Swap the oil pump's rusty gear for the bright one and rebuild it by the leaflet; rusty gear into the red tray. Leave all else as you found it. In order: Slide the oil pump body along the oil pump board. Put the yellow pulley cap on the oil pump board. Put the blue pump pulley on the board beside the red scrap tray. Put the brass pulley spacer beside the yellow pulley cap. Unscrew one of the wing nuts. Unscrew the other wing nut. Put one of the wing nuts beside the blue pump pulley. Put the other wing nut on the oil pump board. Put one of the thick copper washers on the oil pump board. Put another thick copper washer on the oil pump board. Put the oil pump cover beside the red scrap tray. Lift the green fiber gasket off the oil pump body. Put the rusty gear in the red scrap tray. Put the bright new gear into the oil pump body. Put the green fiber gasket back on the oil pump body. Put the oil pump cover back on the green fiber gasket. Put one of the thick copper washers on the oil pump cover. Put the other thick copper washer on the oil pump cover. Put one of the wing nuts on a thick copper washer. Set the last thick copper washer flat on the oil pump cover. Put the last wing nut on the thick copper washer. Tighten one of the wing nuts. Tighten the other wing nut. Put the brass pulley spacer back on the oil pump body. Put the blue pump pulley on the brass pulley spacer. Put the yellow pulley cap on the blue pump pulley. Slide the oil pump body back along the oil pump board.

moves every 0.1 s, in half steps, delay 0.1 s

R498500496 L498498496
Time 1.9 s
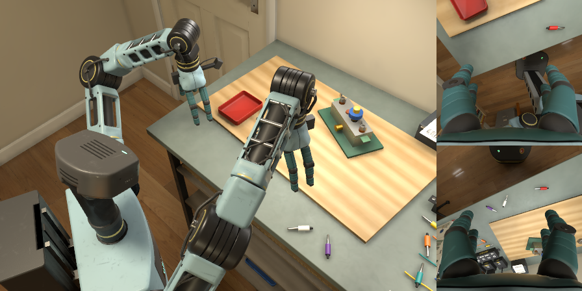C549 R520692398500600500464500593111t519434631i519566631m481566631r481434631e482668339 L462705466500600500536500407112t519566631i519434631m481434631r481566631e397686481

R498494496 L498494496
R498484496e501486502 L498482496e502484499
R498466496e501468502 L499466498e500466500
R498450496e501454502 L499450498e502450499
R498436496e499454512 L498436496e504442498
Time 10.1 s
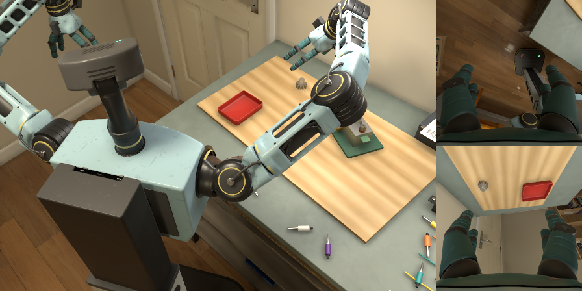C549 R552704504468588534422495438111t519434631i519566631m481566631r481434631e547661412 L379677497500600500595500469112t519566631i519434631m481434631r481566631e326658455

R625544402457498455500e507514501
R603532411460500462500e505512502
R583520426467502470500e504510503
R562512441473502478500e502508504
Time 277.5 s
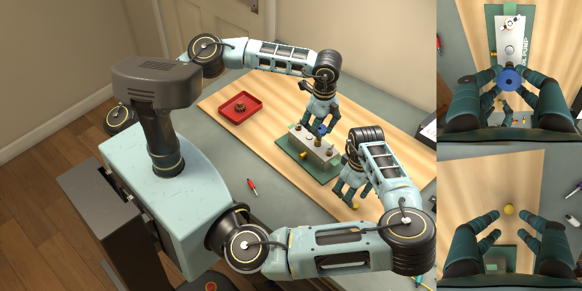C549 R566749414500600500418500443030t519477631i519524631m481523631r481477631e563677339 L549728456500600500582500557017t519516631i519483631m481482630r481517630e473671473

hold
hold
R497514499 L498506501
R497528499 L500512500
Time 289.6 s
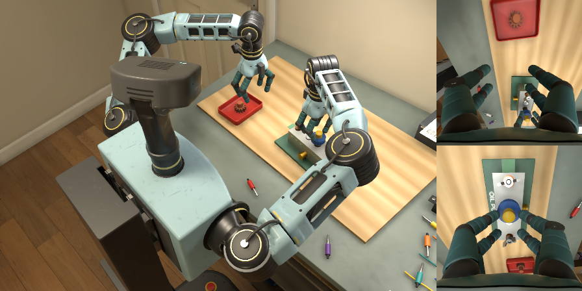C549 R547732460499600500418499443026t518479631i519521631m481521631r481479631e549673383 L504718491500600500582500557059t519538631i519462631m481462630r481537631e428668498

Rt500504500i500495500m500495500r500504500
Rt500504500r500504500
Rt500504500i500495500m500495500r500504500
Rt500502500i500501500m500495500r500504500
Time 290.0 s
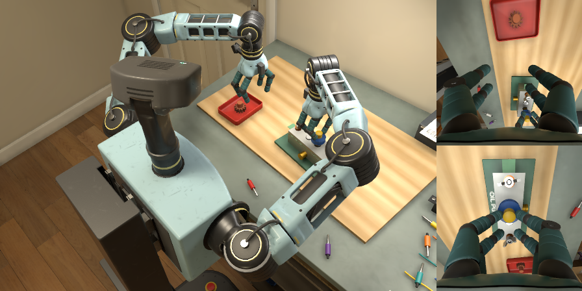C549 R547732460499600500418500443017t518483631i519517631m481515631r481484631e549673383 L504718491500600500582500557059t519538631i519462631m481462630r481537631e428668498

Rt500499500i500501500r500504500
Rm500495500r500504500
Rm500495500r500504500
Rm500495500r500504500
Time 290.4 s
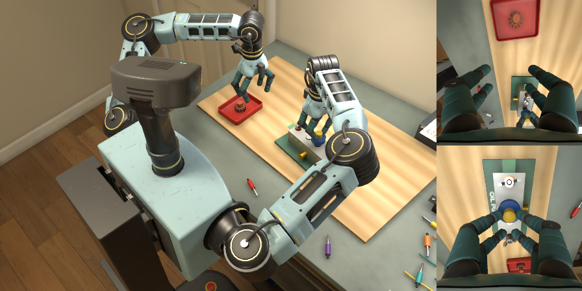C549 R547732460499600500418500443019t518483631i519518631m481510631r481488631e549673383 L504718491500600500582500557059t519538631i519462631m481462630r481537631e428668498

Rm500495500r500504500
Rm500496500r500504500
Rr500504500
Rt500501500i500497499m500498499r500502499
Rt500506498i500490497m500491496r500508496
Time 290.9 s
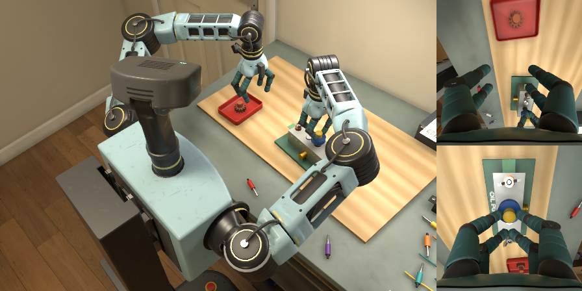C549 R547732460499600500418500443018t518483631i519517631m481506631r481492631e549673383 L504718491500600500582500557059t519538631i519462631m481462630r481537631e428668498

Rt500504500i500495500m500498500r500504500
Rt500501500i500498499m500497499r500503499
Rt500504498i500491496m500491495r500509496
Rt500509496i500485493m500484491r500515492
Rt500510496i500484493m500483491r500516491
Rr500515492
R499496498i500485494
R499494498
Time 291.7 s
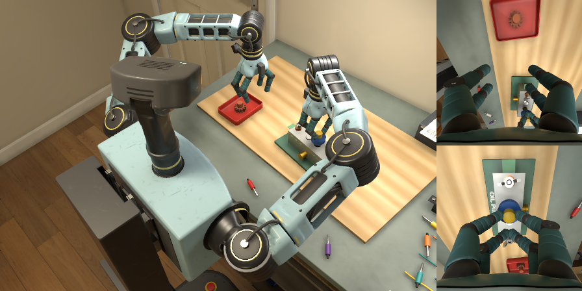C549 R547732460499600500418500443014t518485630i519515630m481505631r481494631e549673383 L504718491500600500582500557059t519538631i519462631m481462630r481537631e428668498

R498492496
R498490496
R500490496
R498490496
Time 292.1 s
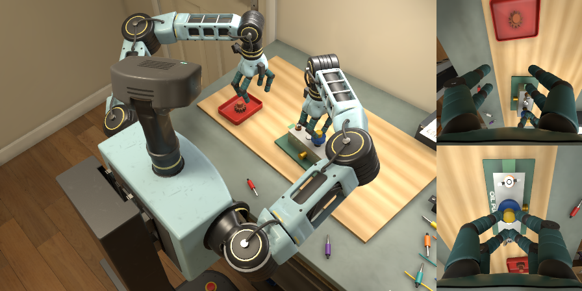C549 R547731460499600500418500443014t518485630i519515630m481505631r481494631e549672383 L504718491500600500582500557059t519538631i519462631m481462630r481537631e428668498

R498490496
hold
hold
hold
hold
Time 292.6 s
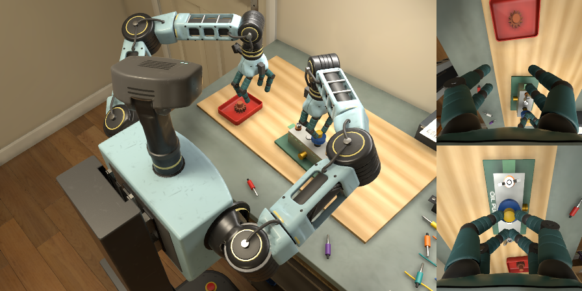C549 R547731460499600500418500443014t519485630i519515631m481505631r481494631e549672383 L504718491500600500582500557059t519538631i519462631m481462630r481537631e427668498

R499498498
R499502498t500507498i500488496m500488494r500511495
R498502496t500502499i500496498m500496498r500504498
R498502496t500499500i500501500m500501500r500499500
Rt500497500i500503500m500503500r500497500
